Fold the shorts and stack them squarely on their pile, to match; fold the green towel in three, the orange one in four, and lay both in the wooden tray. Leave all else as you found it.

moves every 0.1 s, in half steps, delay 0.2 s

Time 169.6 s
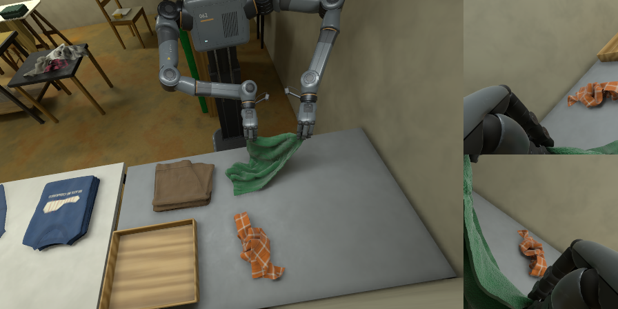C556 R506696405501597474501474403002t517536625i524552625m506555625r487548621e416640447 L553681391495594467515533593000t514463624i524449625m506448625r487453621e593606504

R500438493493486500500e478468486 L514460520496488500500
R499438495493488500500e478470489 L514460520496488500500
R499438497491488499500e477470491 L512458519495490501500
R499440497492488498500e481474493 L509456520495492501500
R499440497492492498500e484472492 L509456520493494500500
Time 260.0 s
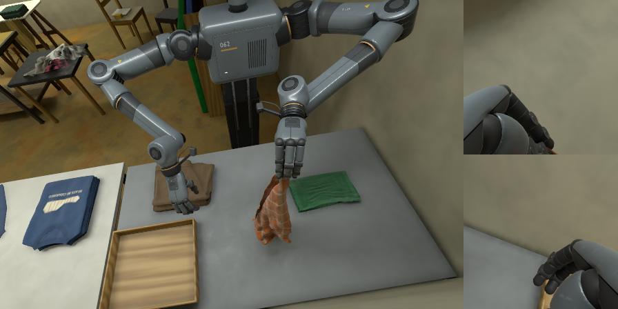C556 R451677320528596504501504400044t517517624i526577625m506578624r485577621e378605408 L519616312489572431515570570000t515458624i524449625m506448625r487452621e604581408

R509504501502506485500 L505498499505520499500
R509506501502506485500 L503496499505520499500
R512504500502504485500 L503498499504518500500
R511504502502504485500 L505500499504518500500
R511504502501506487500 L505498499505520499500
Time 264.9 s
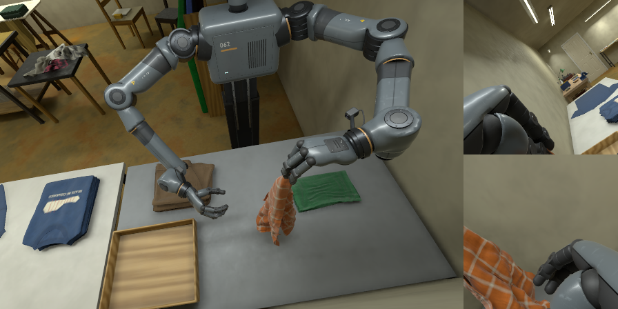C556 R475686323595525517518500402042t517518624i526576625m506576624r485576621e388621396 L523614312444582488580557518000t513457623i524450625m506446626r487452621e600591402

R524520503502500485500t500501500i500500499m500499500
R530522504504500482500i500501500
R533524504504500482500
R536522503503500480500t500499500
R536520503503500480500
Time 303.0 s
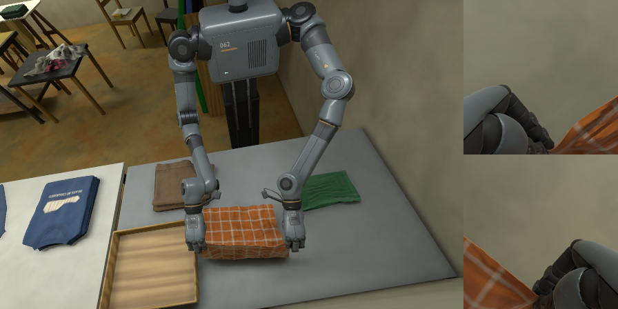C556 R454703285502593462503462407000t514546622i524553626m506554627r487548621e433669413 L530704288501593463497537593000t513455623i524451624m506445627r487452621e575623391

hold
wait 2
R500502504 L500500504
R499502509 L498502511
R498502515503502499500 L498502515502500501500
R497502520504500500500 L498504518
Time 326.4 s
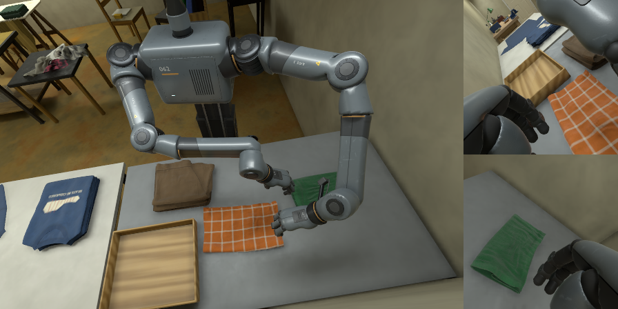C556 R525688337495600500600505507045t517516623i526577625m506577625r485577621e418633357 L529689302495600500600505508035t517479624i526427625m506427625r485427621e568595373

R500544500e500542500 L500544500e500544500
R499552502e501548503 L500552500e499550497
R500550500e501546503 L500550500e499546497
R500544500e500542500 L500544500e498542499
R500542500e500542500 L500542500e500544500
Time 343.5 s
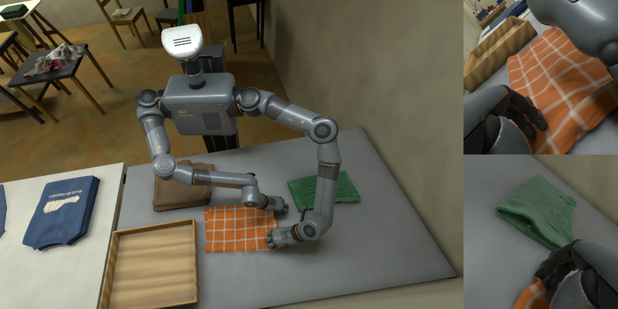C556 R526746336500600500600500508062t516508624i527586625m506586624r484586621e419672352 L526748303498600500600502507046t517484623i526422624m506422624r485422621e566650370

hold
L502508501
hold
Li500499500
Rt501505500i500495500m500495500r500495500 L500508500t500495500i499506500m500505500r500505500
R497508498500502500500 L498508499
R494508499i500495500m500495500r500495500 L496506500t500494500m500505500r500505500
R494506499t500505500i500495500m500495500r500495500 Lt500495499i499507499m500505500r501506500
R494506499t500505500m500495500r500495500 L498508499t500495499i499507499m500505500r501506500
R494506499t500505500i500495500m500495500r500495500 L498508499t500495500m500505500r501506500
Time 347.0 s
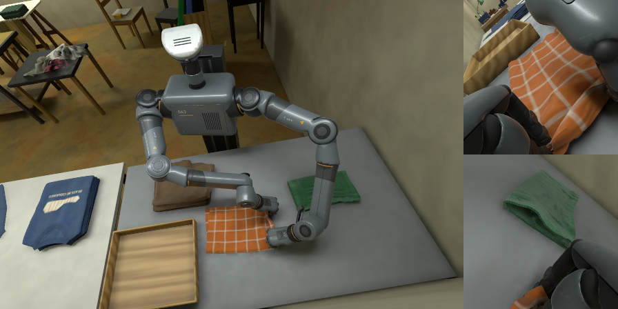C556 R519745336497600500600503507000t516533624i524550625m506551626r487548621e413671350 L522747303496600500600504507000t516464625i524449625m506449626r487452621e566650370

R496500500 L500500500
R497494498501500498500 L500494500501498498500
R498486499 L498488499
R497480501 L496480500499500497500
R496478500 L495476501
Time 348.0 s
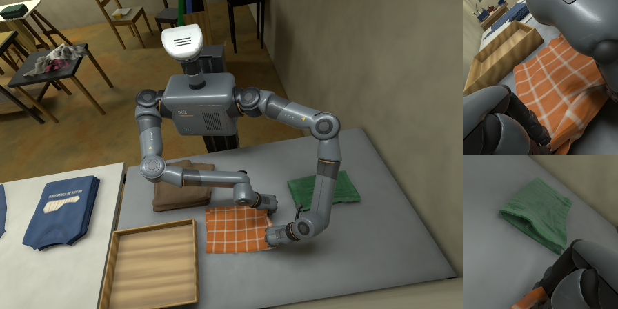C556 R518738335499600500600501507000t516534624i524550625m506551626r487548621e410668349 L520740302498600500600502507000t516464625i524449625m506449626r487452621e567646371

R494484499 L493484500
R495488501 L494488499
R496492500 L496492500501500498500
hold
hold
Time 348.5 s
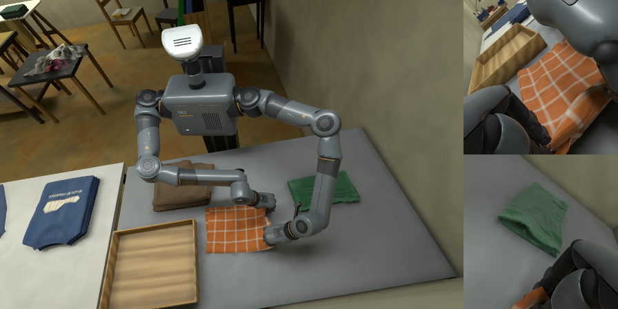C556 R516734335500600500600500507000t516534624i524550625m506551626r487548621e407666348 L519736302499600501600501507000t516464625i524449625m506449626r487452621e567644372

hold
R497496501 L498496499498500499500
R493492500 L494492499
R488488500499500497500 L490488501
R486486501 L486484501
R481482500501500498500 L482480498499500497500
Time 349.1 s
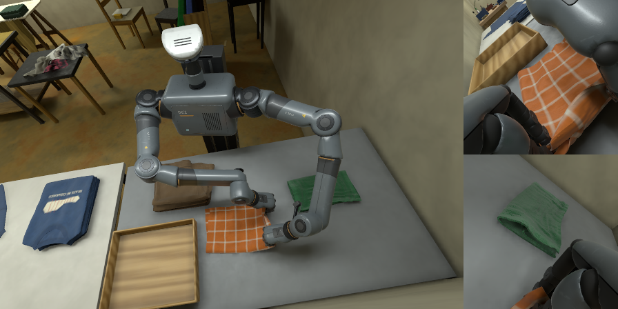C556 R516733335500600500600500507000t516534624i524550625m506551626r487548621e405666347 L518735302500600500600500507000t516464625i524449625m506449626r487452621e567643372

R479480499 L478480498
R478480498501498498500 L477480500
R477480500 L475480499501500498500
R475482499499500497500e472486497 L478482498499500497500
R475484499 L475484499499500497500
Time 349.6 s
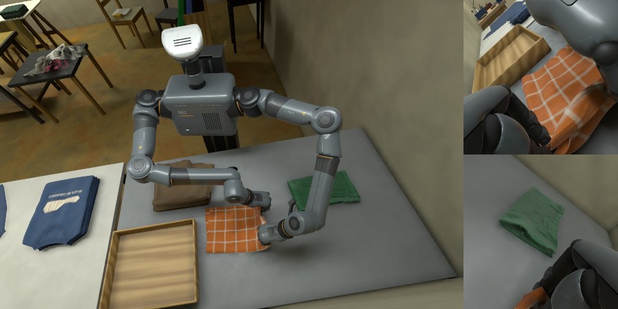C556 R510728335502600500600498508000t516534624i524550625m506551626r487548621e399664346 L513730302502600500600498507000t516464625i524449625m506449626r487452621e566640371

R472486499501500498500 L475486499
R472488499502500497500 L473486498499500497500
R473488498 L473488498
R472488499501500498500 L471488498501500498500
R471488498501500498500 L471488498501500498500
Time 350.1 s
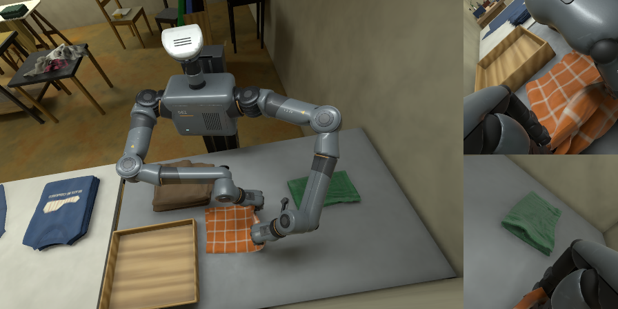C556 R504724334504600500600496508000t516534624i524550625m506551626r487548621e391661346 L507726302504600500600496507000t516464625i524449625m506449626r487452621e565638370

R471490498499500497500 L471488498499500497500
R471490498499500497500 L471490498499500497500
R469492500502500497500 L469492500499500497500
R468494499 L469494497500500496500
R471498498501500498500 L471496498
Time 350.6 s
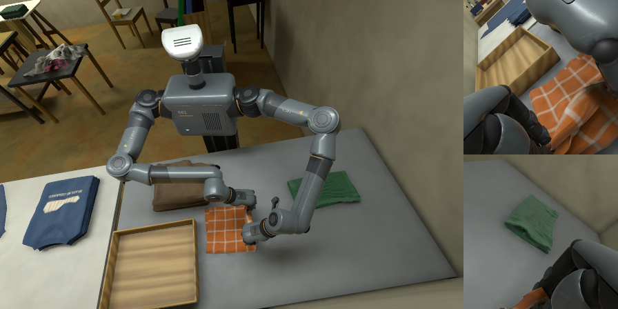C556 R496721334507600500599493507000t516534624i524550625m506551626r487548621e382660347 L499723301507600500600493507000t516464625i524449625m506449626r487452621e562636367

R471500498499500497500 L471498498501500498500e483490482
R471502498500500496500 L471502498499500497500
R469504500500500496500 L471504498500500496500
R468506499500500496500 L469506500
R469508497e472498511 L469506497499500497500
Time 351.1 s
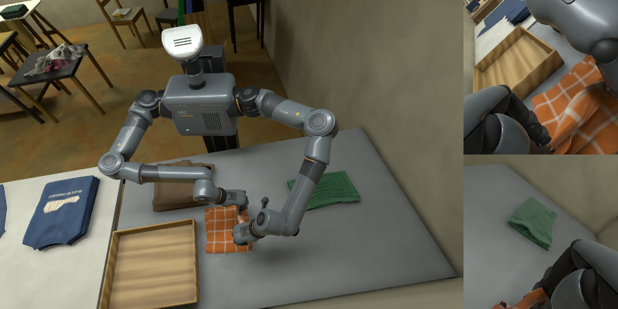C556 R487720334510599501599490507000t516534624i524550625m506551626r487548621e373661350 L491722300510600500599490507000t516464625i524449625m506449626r487452621e558634362

R471510498501500498500e472496511 L471508498500500496500
R472510499500500496500e474500512 L471510498500500496500
R471510498500500496500 L471510498500500496500
R471510498500500496500 L473510498
R472512499 L472512499499500497500
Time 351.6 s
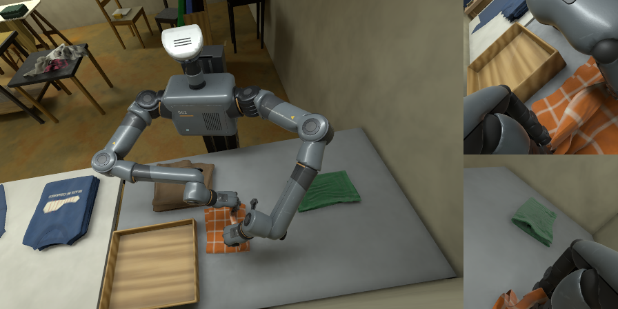C556 R479723333514599501599486507000t516534624i524550625m506551626r487548621e365661353 L483724300514599501599486507000t516464625i524449625m506449626r487452621e553634357

R472512499500500496500 L472514499500500496500
R472514499500500496500 L473512498500500496500
R474516500500500496500 L473514498500500496500
R475518499500500496500 L475518499499500495500
R475520499502500497500 L477520500499500495500
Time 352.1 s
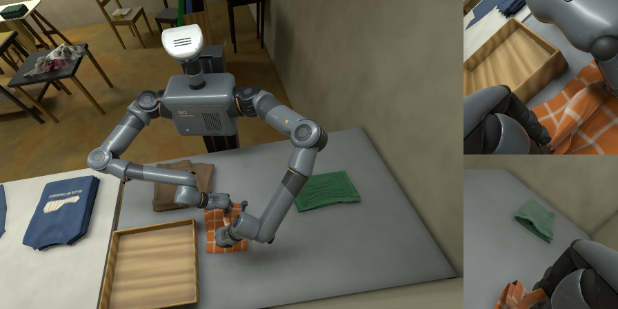C556 R472726332518598501598482507000t516534624i524550625m506551626r487548621e358663357 L476727300517598501598483507000t516464625i524449625m506449626r487452621e547635352

R477520500500500496500 L478520498500500496500
R477520500500500496500 L478520498500500496500
R477520500500500496500 L477520500500500496500
R478522501500500496500 L478520498500500496500
R479522499500500496500 L480522497
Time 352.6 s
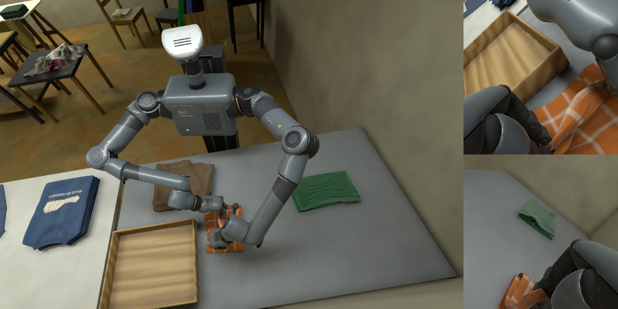C556 R465731332522598501597478507000t516534624i524550625m506551626r487548621e353666362 L469733299522598501597478507000t516464625i524449625m506449626r487452621e539636347

R482520498 L484520500499500497500
R487516499501500498500 L486516501499500497500
R490512501501500498500 L491512499
R493510500 L493510500
L497504501501500498500
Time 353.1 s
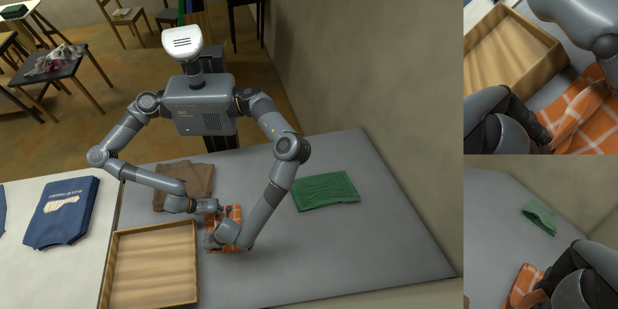C556 R460737332525597502597475507000t516534624i524550625m506551626r487548621e350669365 L464738299525597501597475507000t516464625i524449625m506449626r487452621e533639344

hold
hold
L500500500
R499500502
R497500501499500497500 L497502501
R496502500 L496502500
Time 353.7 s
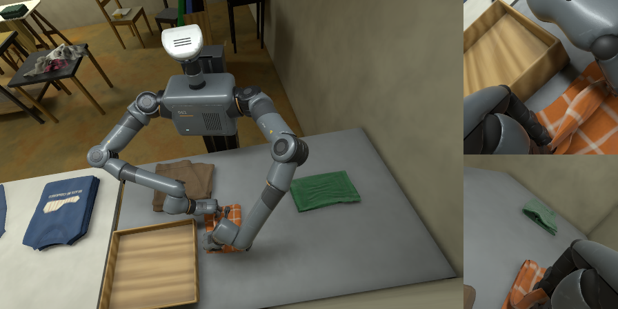C556 R459738332525597502596475507000t516534624i524550625m506551626r487548621e349670366 L464739299526597502596474507000t516464625i524449625m506449626r487452621e532639343

R493504500501500498500 L491504499499500497500
R491506499499500497500 L489506498
R487508499500500496500t506537482 L487508499501500498500
R485510498500500496500 L486510501502500497500
R487512499500500496500 L487510499500500496500
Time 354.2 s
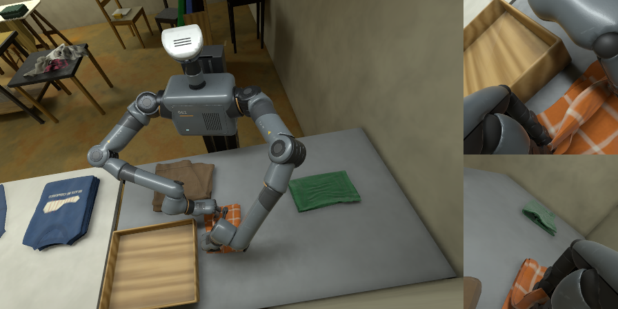C556 R458739332528596502596472507000t516534624i524550625m506551626r487548621e348671367 L462741299527596501596473507000t516464625i524449625m506449626r487452621e530640342

R488510500 L487510499
R490508501501500498500 L487510499499500497500
R491508499 L489508498
R494506499 L493506500
R496504500499500497500 L495504501
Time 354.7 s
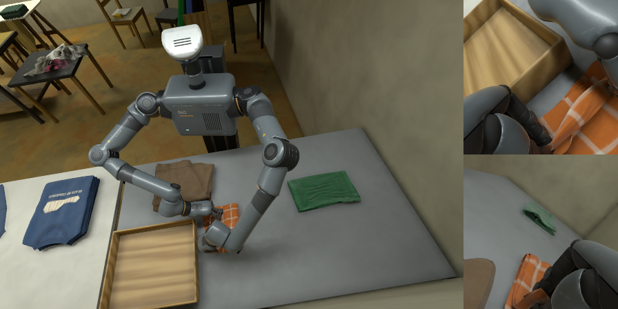C556 R454742331531595502595469507000t516534624i524550625m506551626r487548621e347673370 L458743298530595502595470507000t516464625i524449625m506449626r487452621e525641340

hold
R499500502500500500500 L500500500
hold
R500500500 L500500500501500498500
L500500500
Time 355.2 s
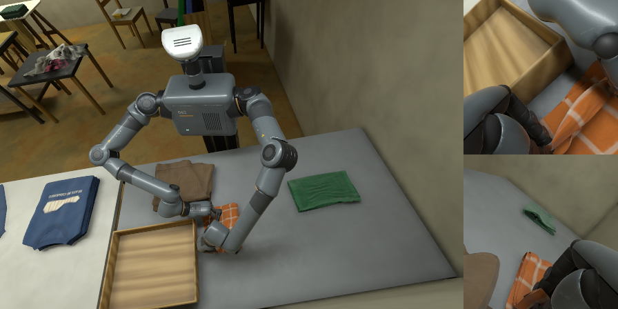C556 R453742331532595502595468507000t516534624i524550625m506551626r487548621e346674371 L457744298530595502595470507000t516464625i524449625m506449626r487452621e524642340

hold
Ri498478489 Li498521489m500514492
Rt504527489i499487494m500493495r500505500 L498500499t504470487i499513494m500507495r500495500
R500500500501500503500t502507497i501506500m500507498r499510500 L494500499t501493496i500496499m500494498r499486501
Rt501493500i502516500m500516499r498521502e502488492 L493500500499500502500t501509498i501486500m500486499r498483500
R500498500500500504500t501489500i502517499m500515499r499516500 L496500500500500504500t501513499i502483500m500487499r499489499
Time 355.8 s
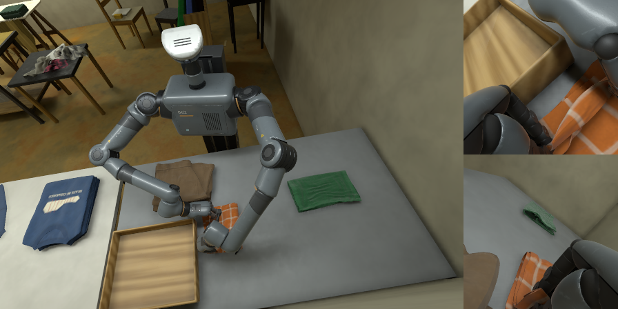C556 R453742331531595502595469507000t516534624i524550625m506551626r487548621e346674371 L457744298531595502595469507000t516463625i524449625m506449626r487452621e523642340

R501498498499500506500t500487501i501514499m500511500 L500498500500500507500t500515501i501486500m500488500r499492499
R500498500499500509500t500494500i500505500m500504500 L503496499499500509500t500507501i501495500m500495500
R498496499500500512500t500499500 L502498501498500511500t500501500
R496496500499500513500 L502498501499500513500t500499500
R496496500498500515500i500499500 L500498500500500516500i500501500
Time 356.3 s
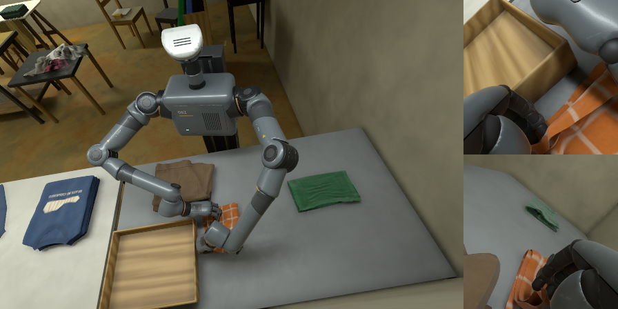C556 R453742331526596502596474507028t517525623i526569624m506568624r486568621e347671369 L456744298526596502596474507028t517476624i526431625m506431624r486433621e525643340

R493498500498500518500 L497498501498500518500
R491498499498500518500 L496498500498500518500
R488496500498500518500 L494496499498500518500
R486494501500500519500 L493496500498500518500
R485492498498500518500 L493494500498500518500
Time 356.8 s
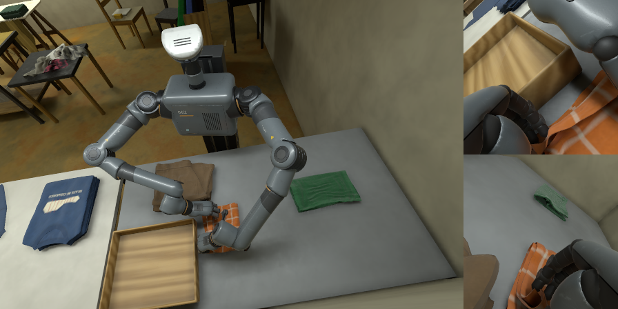C556 R451742331512599501599488507027t517525623i525568625m506568624r486568621e348665365 L455743298511599501599489507027t517475624i525432625m506431624r486432621e533648343

R489488498500500516500 L494490499498500515500
R491484499498500515500 L497486498499500513500
R493478500498500511500 L497480501498500511500
R496474500e500476496 L499474502500500507500
R498468499501500503500 L500468500
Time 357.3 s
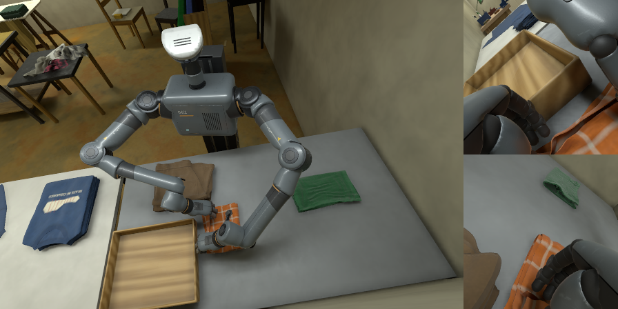C556 R447739330496600500600504507027t517525623i525568625m506568624r486568621e350660363 L452741298496600499600504507027t517475624i525432625m506431624r486432621e539654346

R502466501 L499466502
R504466500501500498500 L502464501499500497500
R504468500500500496500 L506468501
R502482501 L503480502
R502494501
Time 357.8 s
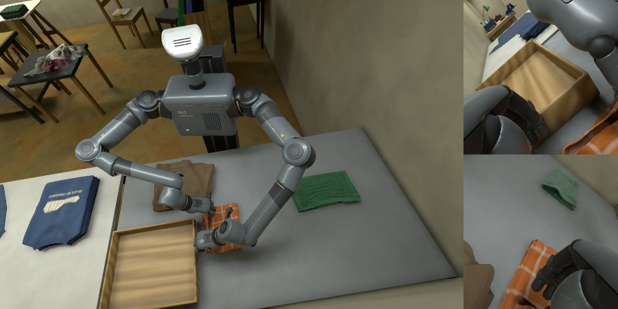C556 R447732331493600500600507507027t517525623i525568625m506568624r486568621e349655363 L452733298493600499600507507027t517475624i525432625m506431624r486432621e542650347

hold
hold
R503502499t500502500i500498500m500498500r500496500 L503502499t500497500i500503500m500503500r500502500
R505502499t500504500i500495500m500495500r501494500 L506502501t500495500i499505500m500505500r500504500
R509504501t500504500 L510502504t500495500i499506500m500505500r500504500
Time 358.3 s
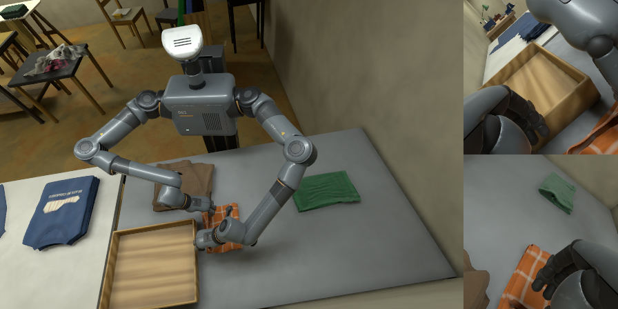C556 R447728331495600500600505507027t517525623i525568625m506568624r486568621e349654363 L453730298494600499600506507027t517475624i525432625m506431624r486432621e542648348

R513506501t500504500i500495500m500495500r501494500 L511504505t500495500i499506500m500505500r500505500
R516508500t500503500i500495500m500495500r501494500 L514508504t500495500i499506500m500505500r500504500
R516508500t500503500i500495500m500495500r501494500 L517510503t500495500i499506500m500505500r500505500
R514510499t500504500i500495500m500495500r501494499 L516510505t500495500i499506500m500505500r500505500
R514510499t500504500i500495500m500495500r501494499 L512510503t500495500i499506500m500505500r500505500
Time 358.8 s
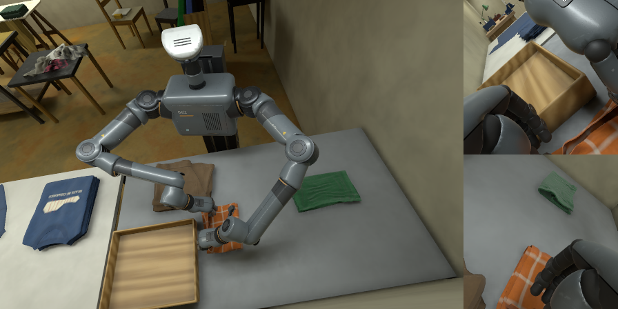C556 R450730331495600500600505507015t517531623i525561625m506562625r486559621e351655361 L455731299494600499600506507012t517468624i525440625m506439625r486438621e544649349

R510512499t500504500i499495500m500495500 L511512502t500495500i500505500m500505500r500505500
R507512500t500504500i499494500m500495500r500498500 L508514502502500501500t500495500i500503499m500505500r500505500
R504514500t500504500m500496500 L504514500t500496498i500504498m500501499r500505500
R502516501t500504500 L502516501t501485494i499509496m500504498r500503500
R502518501t500504500 L502518501t502481492i499511495m500505497
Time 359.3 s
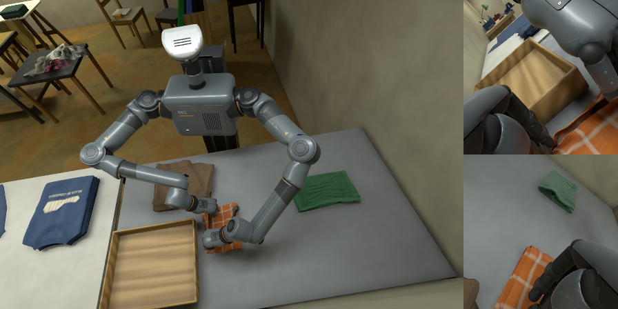C556 R454733330495600500600505507001t517536623i524554625m506554625r487552621e354658359 L459735299494600500600506507000t517461624i524448625m506447625r487446621e546651350

R502518501t500501500 L502518501t501491497i499507497m500502499
R502516501t501509497i500494498m500497499 L500516500t501499500i500503499m500500501
R499514502t502521491i499487494m500494497 L500514500i500502500
R495512501t503524489i499485493m500493496 L497512501
R489510498499500502500t502515494i499490496m500496498 L491510499499500502500i500503499
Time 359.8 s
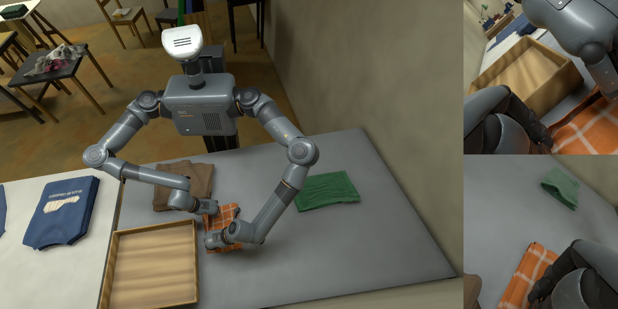C556 R454737330495600500600505507000t517540623i524551625m506551624r487552621e355661359 L459739300493600500600507507000t516458623i524448625m506448624r487449621e546654350

R485510498t501505498i500496498m500499500 L487510499
R482508498t501499500i500499500m500501501 L485508498
R482508498501500503500t501505498i499494498m500498499r500496500 L485508498499500502500t502486494i499512496m500503498r500504500
R482506498t503519492i499485494m500494497 L487508499t504473487i498520492m500507496
R483506497t505531484i498479490m500491495 L488508500t506468483i498523489m500509495
